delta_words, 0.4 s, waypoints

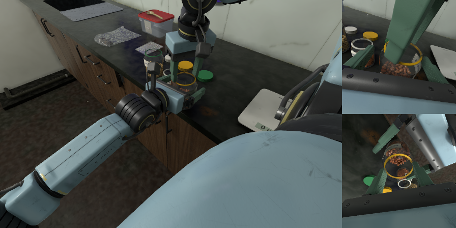R 41 272 406, -6 99 12, -92 -1 -40, 60. L 44 316 416, 60 20 77, 79 -1 -61, 110. Camera 408, 0 74 68, 100 0 0

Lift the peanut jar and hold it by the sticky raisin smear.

R up 1 close 10 L right 4 down 7 near 1 close 64
